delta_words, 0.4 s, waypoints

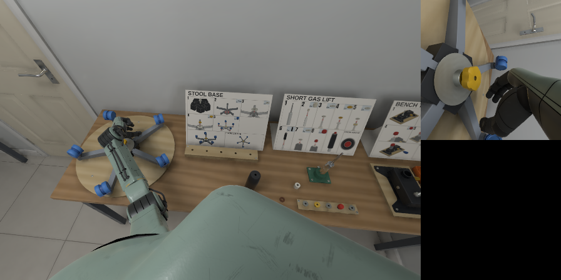R -398 769 615, 41 73 54, -80 0 60, 46, tips 19 24 148, 31 88 150, 9 89 150, -13 48 80. Base. Head -61 54. Camera 1625, 0 81 58, 100 0 0

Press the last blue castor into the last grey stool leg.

R right 27 down 6 away 15 tipnear 1 cw 5 tipleft 1 close 1t500500500r500500500 B500500500
